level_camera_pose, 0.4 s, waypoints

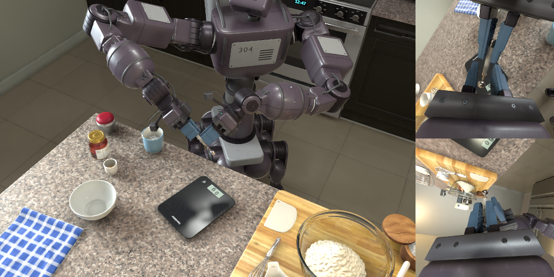R -33 896 951, 67 65 -37, 18 34 92, 9. L 10 908 942, -73 55 -40, -6 53 84, 26. Camera 2044, 1 70 72, 100 -1 0
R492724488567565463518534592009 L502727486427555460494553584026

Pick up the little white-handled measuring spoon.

R490724490566566463510540591000 L514719492427555460494553584065
